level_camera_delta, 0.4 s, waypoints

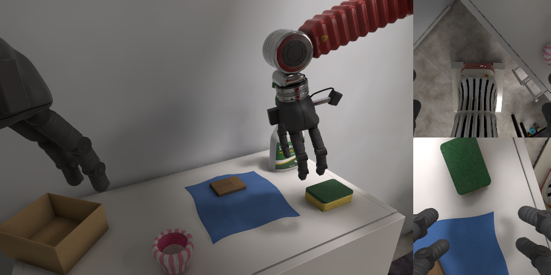R 192 290 516, 22 97 4, 8 3 -100, 79, tips 18 -51 147, 18 44 147, -18 44 147, -18 -44 147. L -165 151 182, 0 100 0, 37 0 93, 126, tips 18 74 147, 18 -74 147, -18 -74 147, -18 74 147. Camera 427, -2 40 92, 100 5 0

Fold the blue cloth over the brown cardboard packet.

R497569510500474488470t500514500i500482500m500482500r500518500 L500500500
